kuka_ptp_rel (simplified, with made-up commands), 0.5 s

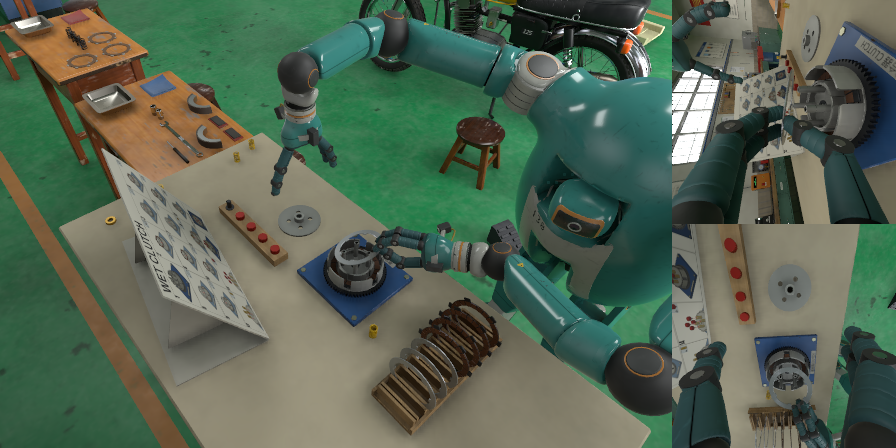R joints 94 77 -68 83 98 -96 -164, 524 -378 203, -1 -1 -100, -98 -19 1, 126, tips 0 -75 146, 12 74 147, -12 74 147. L joints 85 30 -91 113 -17 -52 98, 454 -175 123, 62 -75 -22, -14 17 -97, 0, tips 0 6 144, 12 -6 146, -12 -7 146. Torso joints 460. Base. Camera 863 310 848, -36 -59 -72, -86 51 1

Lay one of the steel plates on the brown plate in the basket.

R: PTP_REL {A1 0.05, A2 0.03, A3 0.03, A4 0.06, A5 0.01, A6 -0.03, A7 0.05}
L: PTP_REL {A1 -6.05, A2 -3.43, A3 -0.28, A4 -4.37, A5 -10.03, A6 -1.84, A7 3.57}
L: SET_thumb({thumb_x 0.0, thumb_y 1.5, thumb_z 0.8})
L: SET_middle({middle_x 0.0, middle_y 1.4, middle_z -0.5})
